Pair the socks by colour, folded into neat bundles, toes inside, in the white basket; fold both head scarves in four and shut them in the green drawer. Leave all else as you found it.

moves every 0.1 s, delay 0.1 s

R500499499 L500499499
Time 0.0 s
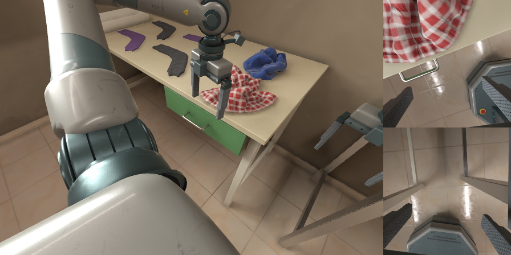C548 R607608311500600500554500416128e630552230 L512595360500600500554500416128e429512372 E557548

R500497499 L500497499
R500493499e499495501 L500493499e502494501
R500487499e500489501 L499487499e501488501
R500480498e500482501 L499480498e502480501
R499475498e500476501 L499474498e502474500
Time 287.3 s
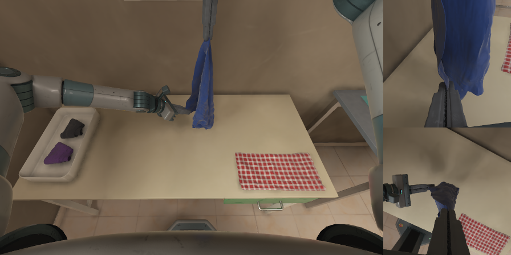C555 R512571388500600501595499532002e579522336 L496657383566565537550498414002e385570325 E500555

R512509497500498500500 L463486500494493506500
R512508496500498500500 L461485499494493506500
R511508496500498500500 L461485499494494506500
R512509496500498500500 L462484499494494506500
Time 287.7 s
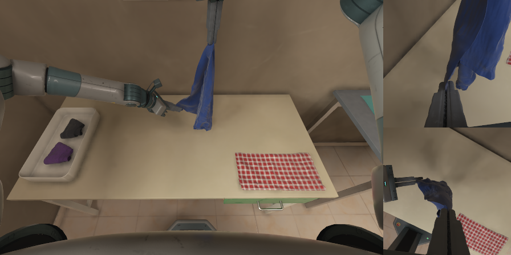C555 R516574387500600501594500534002e582523335 L483654384558572538558496418002e381557325 E500555

R513509497500498500500 L465481499494493506500
R513510497500498500500 L468477499493493506500
R513510497500498500500 L471474499493493506500e505454499
R513509497500498500500 L472473499493493507500e500460495
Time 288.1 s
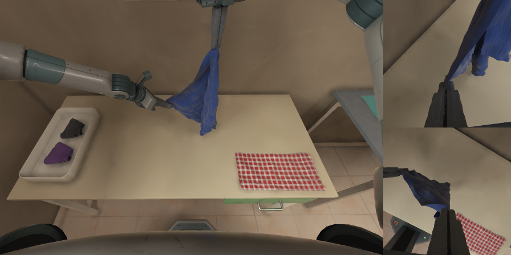C555 R520577387500600500593499536002e586525335 L471648384551578537564495423002e380543324 E500555

R513509497500498500500 L473473498493493507500e497470493
R513510497500498500500 L474473497494493507500e493478491
R513510497500498500500 L478471497494493506500e491484490
R513510497500498500500 L482469497494493506500e491489491
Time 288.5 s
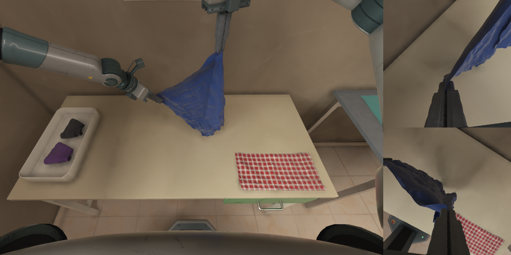C555 R523581386500600500593499538002e590527334 L462639385542584535570494429002e378532321 E500555

R512509497500497500500 L486466498494493506500e492492492
R513509497 L488465498494493506500e494495494
R512509497500498500500 L489465499494493506500e495496495
R512509497500498500500 L488465499494493506500
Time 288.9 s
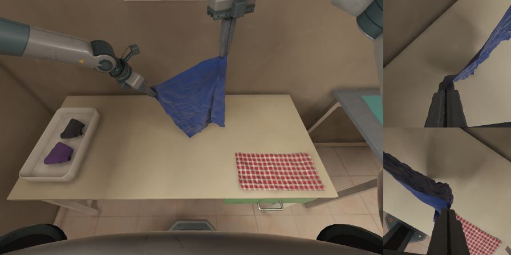C555 R527584386500600500592499540002e594529334 L456629385534589532576494435002e374528317 E500555

R512509497500498500500 L488465499493493506500
R513509497500498500500 L488465499493493506500
R514510497500498500500 L494463499493492506500
R515511497500497500500 L499461499493492507500
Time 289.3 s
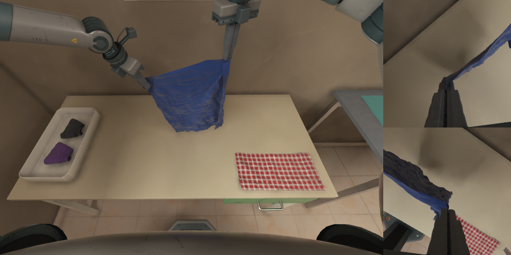C555 R531588385500600500591500542002e598531333 L452618385526593528581495441002e374523315 E500555

R517512497 L503459499493491508500
R518513497500497500500 L505458499492491508500e529470509
R517513496 L506458498492491508500
R516512496500497499500 L505460498492491508500
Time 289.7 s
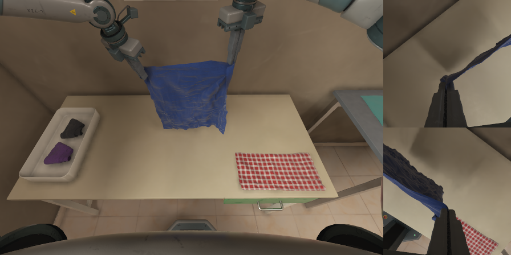C555 R535592385500600500589500545002e602534331 L452606385516596522586497449002e379515317 E500555

R512509497 L503471498
R507504498500499499500 L501483499497496503500
R504501498
hold
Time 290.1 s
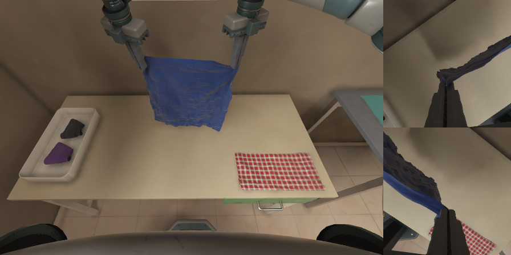C555 R539595384499600500588500547002e605536330 L453596385508598516590500456002e386507318 E500555

L497500499
hold
hold
hold
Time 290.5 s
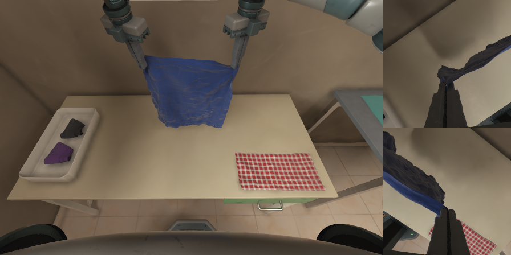C555 R539595384499600500588500547002e606536330 L454595385508598515590500456002e387507318 E500555

hold
hold
hold
hold
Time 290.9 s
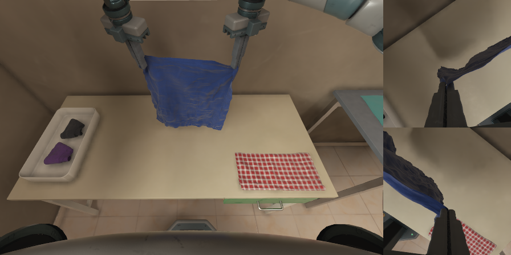C555 R539595384499600500588500547002e605536330 L454595385508599515590500456002e387507318 E500555

hold
hold
hold
hold
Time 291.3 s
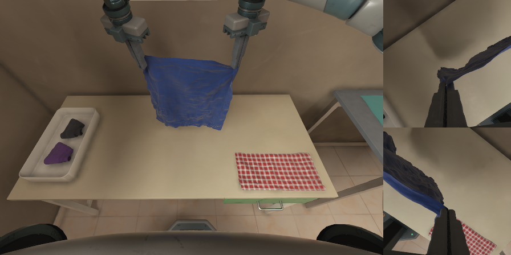C555 R539595384499600500588500547002e605536330 L454595385508598515590500456002e387507318 E500555

hold
hold
hold
hold
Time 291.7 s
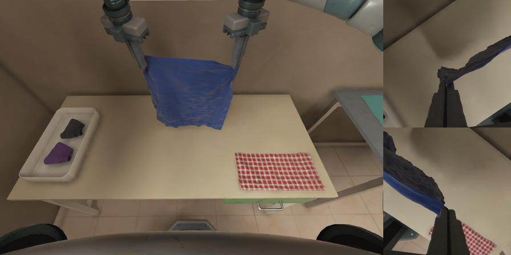C555 R539595384499600500588500547002e605536330 L454595385508599515590500456002e387507318 E500555

R502500501 L497500502
R499504514 L495504515
R496508529 L493508530
R494511541 L491512542e518520519
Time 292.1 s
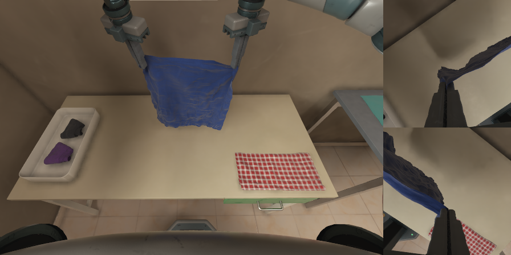C555 R539595386499600500588501547002e605536331 L453595386508598515590500456002e387508319 E500555

R492513547500500498500 L489514548501498500500e522521521
R492513548 L488514549
R493513545 L489514547
R496516536 L492516537
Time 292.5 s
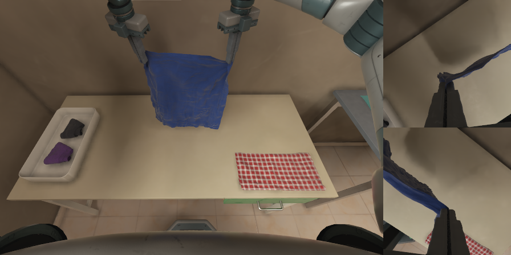C555 R536599399500600499588501547002e593538335 L451599400508599515590499457002e393513324 E500555

R499519526 L495520527
R501523519 L497524520
R502525515 L498526516
R503530506500501499500 L498531507
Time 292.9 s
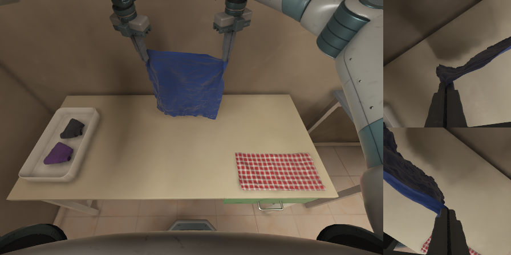C555 R535605410500600500588500547002e582542338 L450605410508599515591499458002e399520329 E500555

R502535495 L498535496e497528506
R502536483 L498536484e489526502
R502533475 L498534476e485520498
R502531470 L497531471
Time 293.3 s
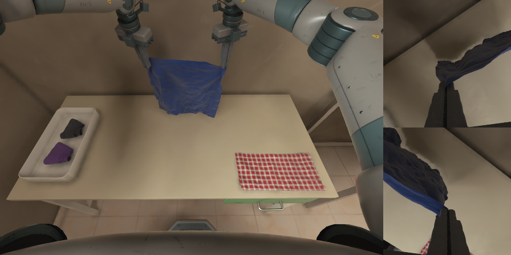C555 R535616410501600499589500546002e582547338 L450616411507599515591500458002e398527331 E500555

R503529468 L498531469
R503531466 L498532467
R502533465 L498534466
R502534464 L498535465
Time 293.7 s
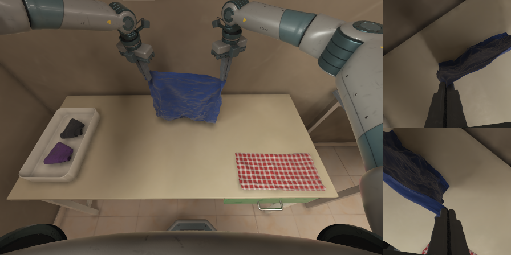C555 R535625401500600500589500546002e591552337 L450625402507598516591500458002e392530329 E500555

R502534463 L498535464
R502533462 L498534463
R503534462 L498535462e491511497
R502533462 L498534462e490516497
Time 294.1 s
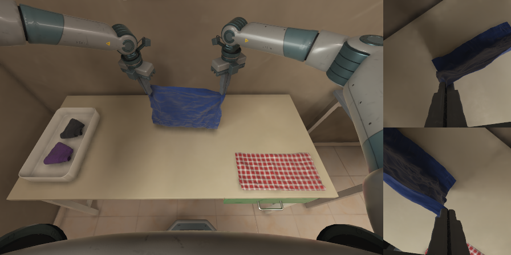C555 R535636390500600500589500546002e598558334 L450636391507598516591500458002e388533327 E500555

R503533463 L498534463e487525496
R502533463 L499533463e486527495
R502533463e511516493 L498533463e488526497
R502533463 L498533463
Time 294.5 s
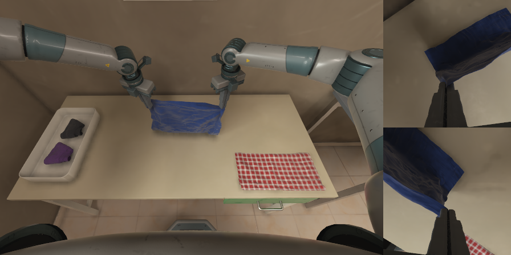C555 R535647379500600500589500546002e603564331 L450647380507598516591500458002e384539326 E500555

R502532463 L498533463
R503532463 L499533463e488531494
R502532463e504514495 L499533463e488536493
R502533463e506520492 L499533463
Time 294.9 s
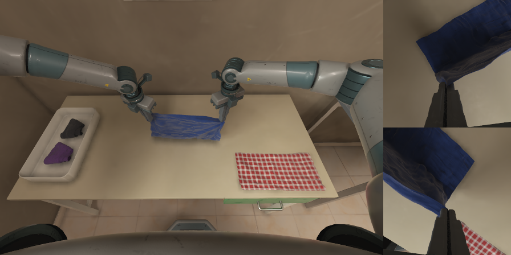C555 R535656369500600500589500546002e607569328 L450657370507598516591500458002e381545325 E500555

R502532463 L498533463
R503533463 L499533463
R503532463 L499533463
R503532463 L499532463
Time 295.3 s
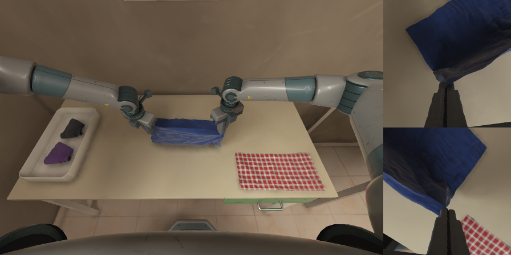C555 R535667358500600500589500546002e610575325 L450667359507598516591500458002e378555323 E500555

R502532463 L499533462
R502532463 L498533462
R502533463 L498533462
R502532463 L499532463
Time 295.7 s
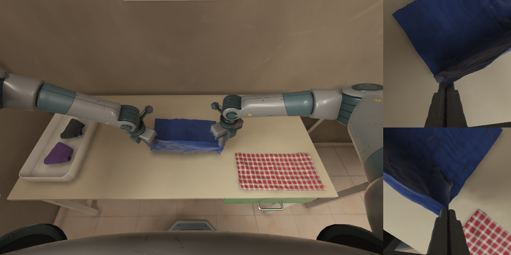C555 R535679345500600500589500546002e611582322 L450679347507598516591500458002e376564321 E500555

R502532463 L499532463
R503532463 L499532463e494536485
R503532464 L499532463e493540481
R502531464 L499531463
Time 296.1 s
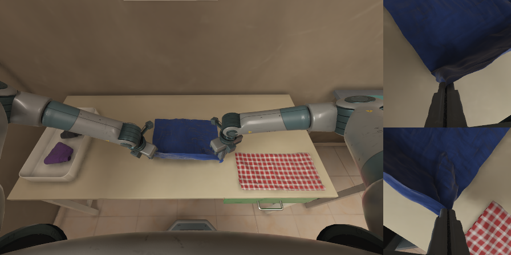C555 R535689334500600500589500546002e612590319 L450689336507598516591500458002e375575318 E500555

R502531463 L498531463
R502529464 L499529464
R502527465 L499527464
R502525466 L499524465
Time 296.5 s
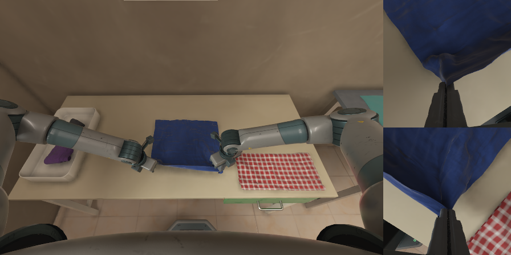C555 R535698325500600500589500546002e612597315 L450698326507598516591500458002e374586312 E500555

R502523467 L499523466
R502521470 L499521469
R502518474 L499518473
R502512482 L499512481
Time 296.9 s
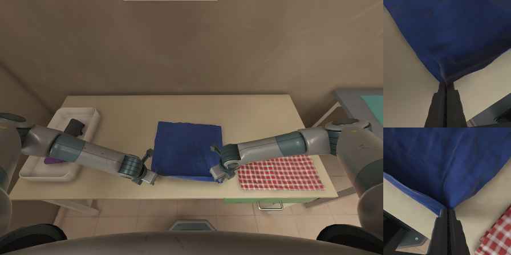C555 R535706314500600500589500546002e612604311 L450706316507598516591500458002e374594308 E500555

hold
hold
hold
hold
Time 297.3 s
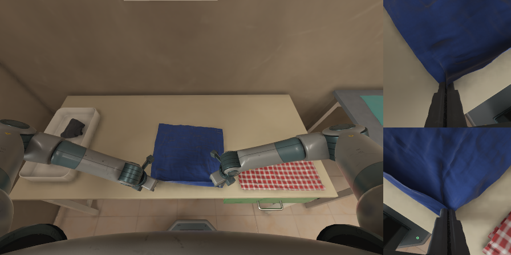C555 R535710309500600500589500546002e612607309 L450710311507598516591500458002e374598306 E500555

R502500498500500499510 L499499497500500500510
R501500498500500499520 L500499497500500500520
R499500497 L502499496
R498499497500500500505 L503499496500500500505
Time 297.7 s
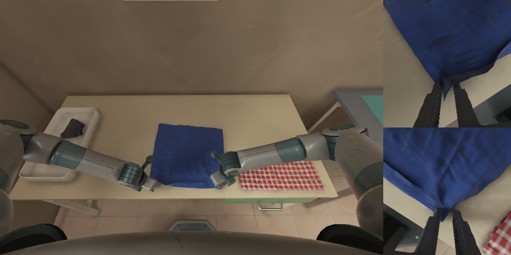C555 R535710309501600500589500546022e612607309 L449710310507598516591500458022e374598306 E500555

R500495495 L501495494
R502490493500500500505 L499491492500500500505
R504487491 L497487491
R504485491 L496485491500499500500e489496493
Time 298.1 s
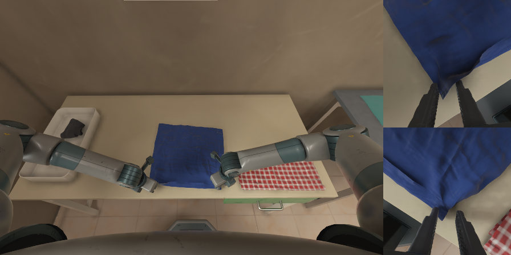C555 R535708307501600499589500546032e612607309 L450709308507598516591500458032e374598305 E500555

R503480492501504500500 L496480492498495500500
R503474495501509500504 L496474494496490501504
R502469497501513500500 L496470496495487502500
R503469498500515500500 L497469499494485502500
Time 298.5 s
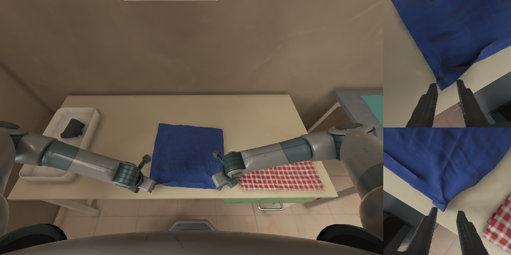C555 R536701305501600500591499541036e615605308 L448702307506599514593500464036e370596304 E500555

R503476503500518500500 L497476503495483501500
R503485508500521500500 L498484509496481501500
R502492512500524500500 L498491513497479500500
R502495513500525500503 L499494515497478500504
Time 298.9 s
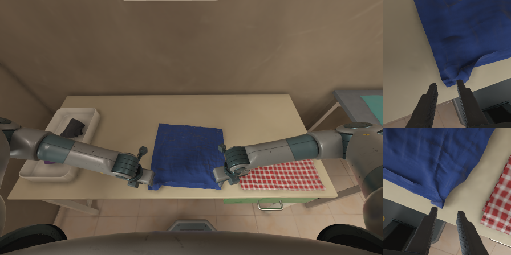C555 R537694307501600500598499522036e617603308 L447695308502600509598500482036e369592305 E500555

R502496514500525500500 L499495515497478499500
R502496514501524500500 L499495515497478499500
R502496514501524500500 L499495516497478500500
R502495514501525500503 L499495516497478500500
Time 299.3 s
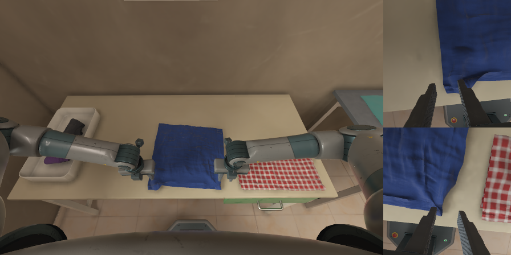C555 R538693312501600500600499494039e619603306 L447693313501600506600499507040e369592305 E500555

R502495514500525500500 L499495516498478500500
R502495515500525500500 L499495516498478500503
R502496515500524500500 L499495516498478499500e502496504
R502496514500524500500 L499495516497478499500e502497504
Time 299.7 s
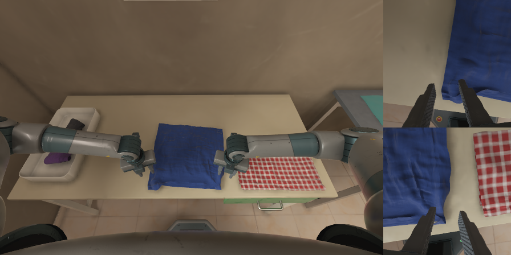C555 R538692316501600500595499470042e619604305 L446692318500600504596499529043e369592305 E500555

R502496514501525500500 L500495516498478499500e502498503
R502496514501525500503 L500496516498478500500
R502498515501525500500 L500498518498478500500
R502501517501525500500 L501501521499478500500
